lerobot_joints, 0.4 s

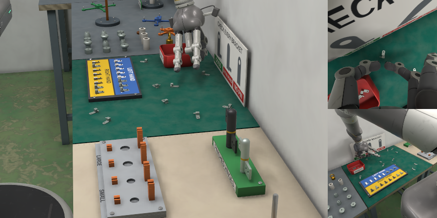R joints -38 62 -42 83 24 43 94, 749 60 825, 24 -21 -95, -44 -90 9, 8, tips 0 -17 158, 30 120 161, 0 15 160, -30 124 157. Torso joints 758. Camera 521 -1571 1446, 6 90 -43, 100 -8 -2
{"j1.pos": -37.6, "j2.pos": 62.3, "j3.pos": -42.3, "j4.pos": 82.9, "j5.pos": 24.2, "j6.pos": 43.1, "j7.pos": 94.3, "grip.pos": 6, "thumb_x.pos": 0.0, "thumb_y.pos": -16.9, "thumb_z.pos": 158.1, "index_x.pos": 30.3, "index_y.pos": 119.7, "index_z.pos": 161.4, "middle_x.pos": 0.0, "middle_y.pos": 14.8, "middle_z.pos": 160.0, "ring_x.pos": -30.3, "ring_y.pos": 124.2, "ring_z.pos": 157.5, "t1.pos": 758.4}

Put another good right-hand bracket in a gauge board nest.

{"j1.pos": -36.6, "j2.pos": 62.9, "j3.pos": -41.0, "j4.pos": 84.3, "j5.pos": 26.8, "j6.pos": 36.4, "j7.pos": 93.3, "grip.pos": 6, "thumb_x.pos": 0.0, "thumb_y.pos": -17.2, "thumb_z.pos": 158.2, "index_x.pos": 30.3, "index_y.pos": 124.2, "index_z.pos": 157.1, "middle_x.pos": 0.0, "middle_y.pos": 15.0, "middle_z.pos": 159.9, "ring_x.pos": -30.3, "ring_y.pos": 126.4, "ring_z.pos": 156.1, "t1.pos": 758.4}
